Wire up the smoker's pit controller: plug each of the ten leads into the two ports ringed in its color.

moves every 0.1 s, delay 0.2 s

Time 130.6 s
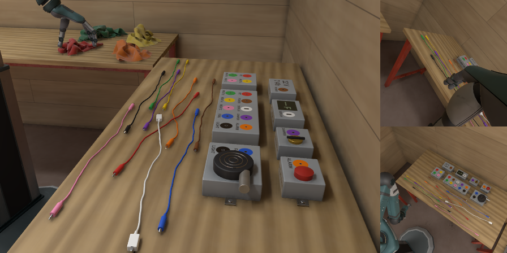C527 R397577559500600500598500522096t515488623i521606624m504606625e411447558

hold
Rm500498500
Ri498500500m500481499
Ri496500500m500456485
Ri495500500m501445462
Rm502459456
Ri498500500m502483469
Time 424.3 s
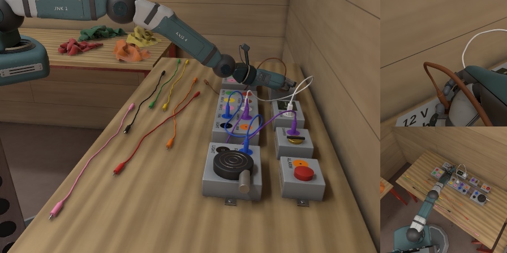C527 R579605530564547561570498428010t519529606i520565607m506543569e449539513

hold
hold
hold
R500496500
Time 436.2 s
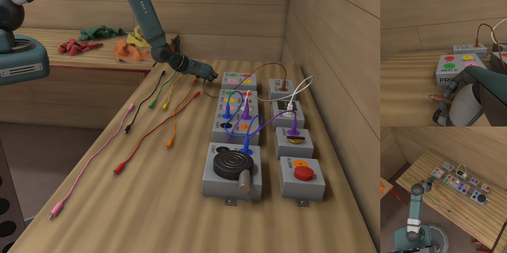C527 R515614573528569566592500460000t518536606i518557607m506545563e435502534

R500500500
R500498499
R501489497
R502478493498500499500
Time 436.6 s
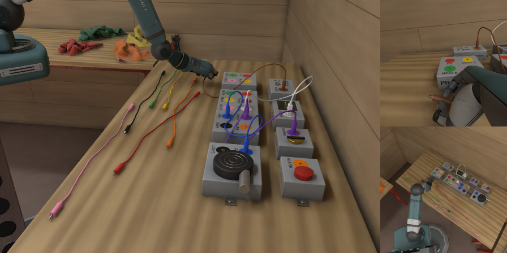C527 R515613573528570566592500461000t518536606i518557607m506545563e434501534

R505466485495499497500
R509461476492499496500
R515469460488499495500
R519481446483498494500
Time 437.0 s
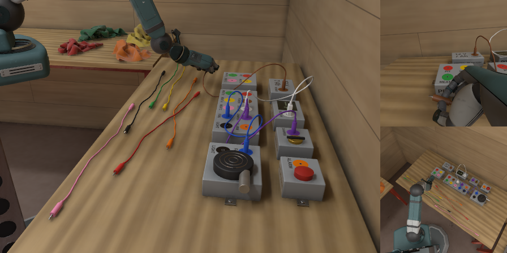C527 R516605570530571564592497461000t518536606i518557607m506545563e431495531

R522490438479497493500
R522493438478496493500
R521493445475494492500
R519492453472491492500
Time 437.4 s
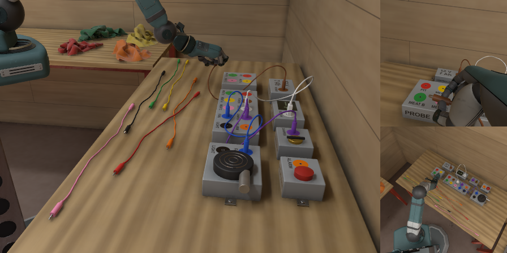C527 R524595549535581547592480466000t518536606i518557607m506545563e429488521

R516493462471489493500
R513493470471488494500
R511493475471488495500
R511493477471488495500
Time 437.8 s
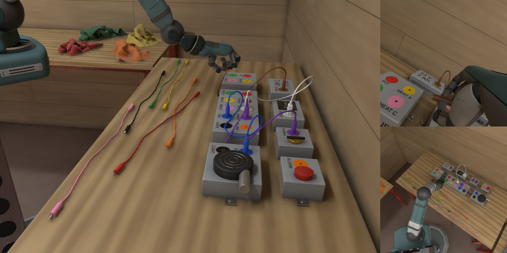C527 R532593528540590518591461489000t518536606i518557607m506545563e430488513

R511494479471488495500
R511495479470488495500
R510495480470488495500
R509496481470489496500
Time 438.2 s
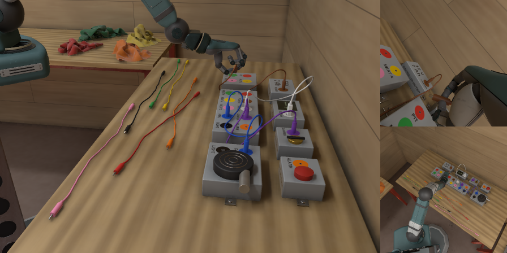C527 R537590518547588488587457523000t518536606i518557607m506545563e431489511

R509497482470489496500
R509499482471489496500
R508505484474491497500
R506512486478493497500
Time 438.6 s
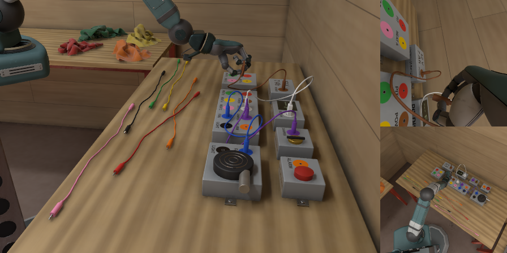C527 R542588509557573461578468555000t518536606i518557607m506545563e432490509

R504518490483494498500
R503520494488496499500
R502513497494498499500
hold
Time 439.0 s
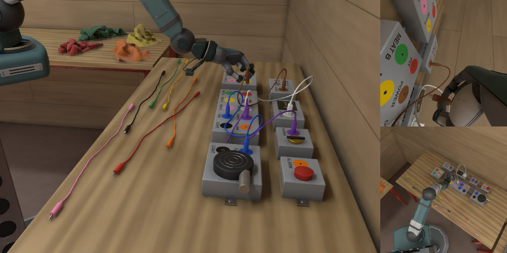C527 R545591502565555447569486571000t518536606i518557607m506545563e436495508

hold
R499500500500500500500
R499501500
R500505500499500502500
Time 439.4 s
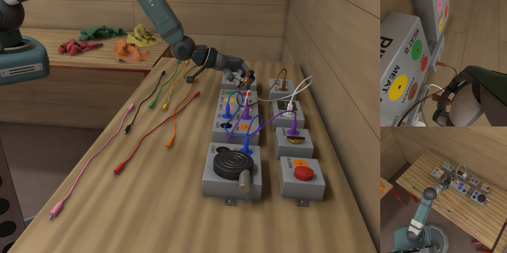C527 R546594501566551445568489572000t518536606i518557607m506545563e438498507

R500510500499500503500
R500514500499500503500
R499514500
R499510500500500501500
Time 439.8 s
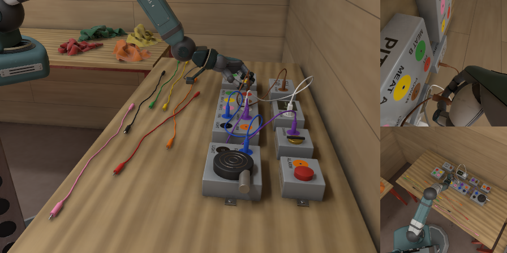C527 R545597501565552445568491573000t518536606i518557607m506545563e438499507

R500506500
R500504500
R500504500
R500504501
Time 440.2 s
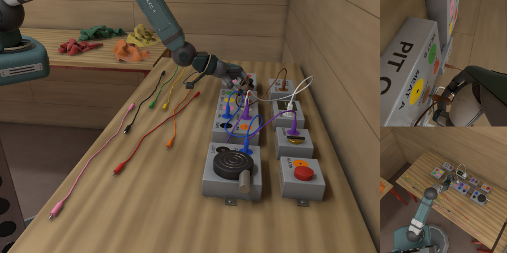C527 R545601501564553445568493573000t518536606i518557607m506545563e440502507

R500504501
hold
hold
R500502500
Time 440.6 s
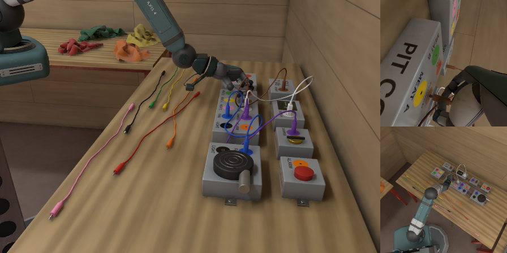C527 R545603501564553445568493573000t518536606i518557607m506545563e440503507

hold
Rt501509495i502491495
R500503499t501513493i503488493
R499505499
R499507499
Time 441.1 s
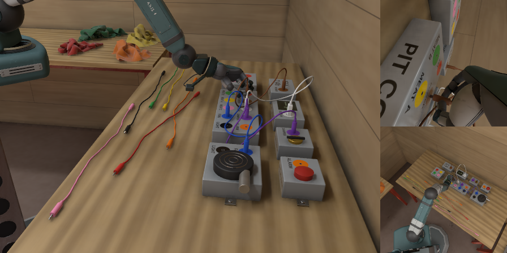C527 R545603501564553445568493573000t518536606i519557607m506545563e440503507

R499507500
R499507499i503487493
R498506499m500500499
R499506499
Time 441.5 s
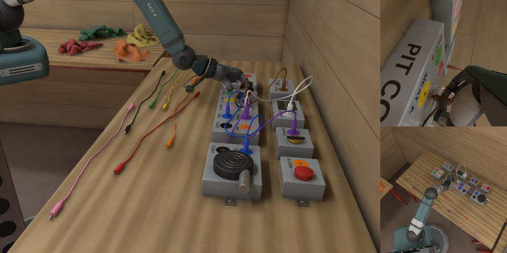C527 R545604501565553445568493573000t517537605i518557607m506545563e441504507

R501506499
R500506499
R499507499
hold
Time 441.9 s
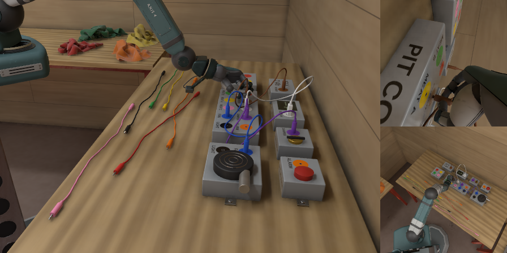C527 R545604501565553445568492573000t516537605i518558607m506545562e441504507

hold
hold
R499504500
R499501500t503509496i502490495
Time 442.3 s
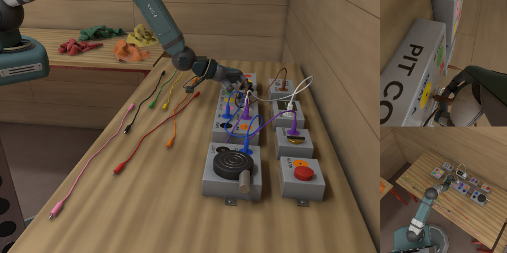C527 R545604501565553445568492573000t516537605i518558607m506545562e441504507

Rt501503498i501496498
Rt500499500i500501500
Rt499497501i499503500
Rt499495501i499505500
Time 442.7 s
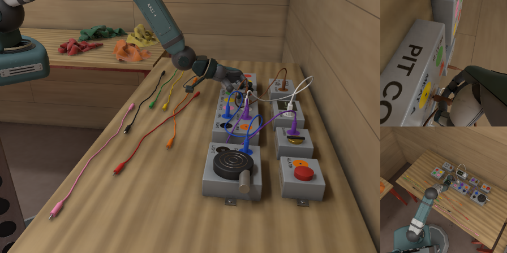C527 R545604501564553445568493573000t517537605i518558607m506545562e441504507

Rt500493502i499506500m500499505
Rt501495500m500498507
Rm500498508
Rm500500506
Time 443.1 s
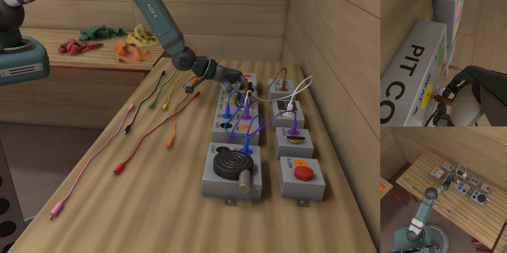C527 R545605501564554445568493573007t516531607i518563608m506545563e441504507

R500497500t501500500m500501505
R500495500m500500502
Ri500499500m500500502
hold
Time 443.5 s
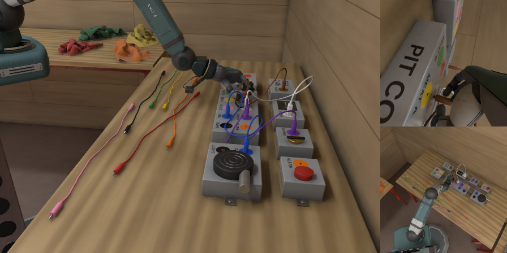C527 R545604501564553445568493573010t517529606i517566608m506543572e441504507

hold
R501497500498499500500
R501493501496498500500
R501490502495497500500
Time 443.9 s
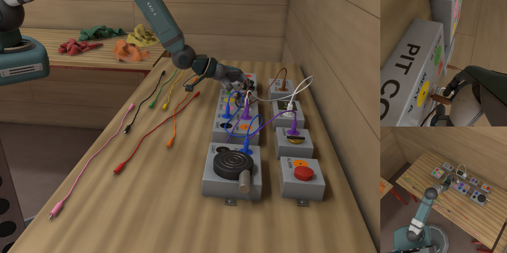C527 R545603501564553445568493573010t517529606i517565608m506543574e440503507

R501489502495497499500
R502489501495498499500
R502492500496498500500
R501496500
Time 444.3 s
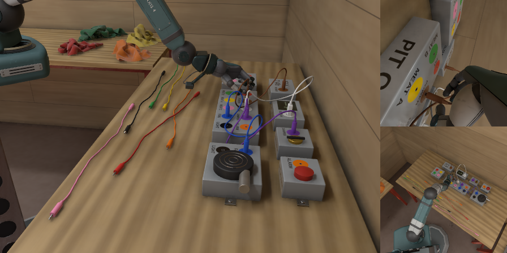C527 R545600502566549444566498575010t517529606i517565608m506543574e439501508

hold
hold
Rt500505500i500495500
hold
Ri500495500
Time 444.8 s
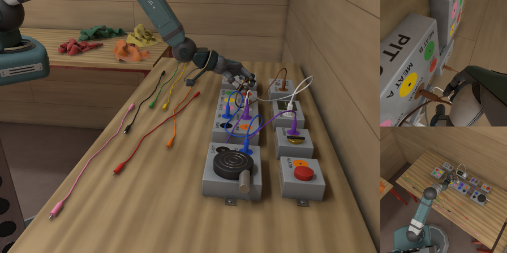C527 R546597502567547443564500577010t517529606i517565608m506543574e438500508

Ri500495500
Rt500501500i500495500
Rt500498500i501495500
Rt500496500i501495500
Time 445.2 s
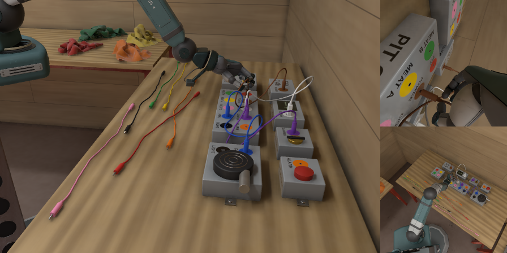C527 R546597502567547443564500577002t517534606i518559608m507543574e438500508

Rt500499500i500499500
Rt501505499i501497498m500500499
Rt500504500i500497499m499500500
Rt500504500i500497500
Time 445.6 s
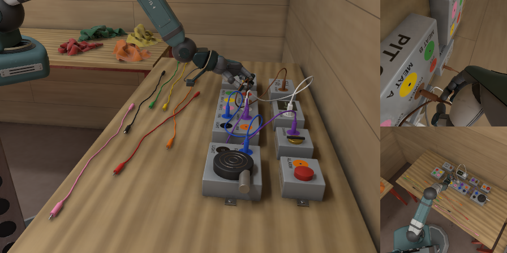C527 R546597502567547443564500577002t517532606i519554608m507543574e438500508

Rt500502499i500498499
Rt501507496i501493496m500500498
Rt501511494i502490494m501500497
R500501500m501500497
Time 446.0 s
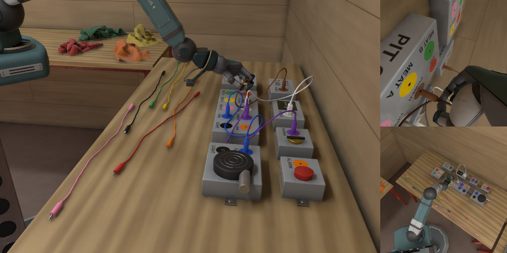C527 R546597502567547443564500577000t517535607i519552608m506543574e438500508

R500503500t501511495m500500497
R500505500i502490494m500500497
R499507500t501512494i502489493m500500497
R499508500t502514493i503487492m500500497
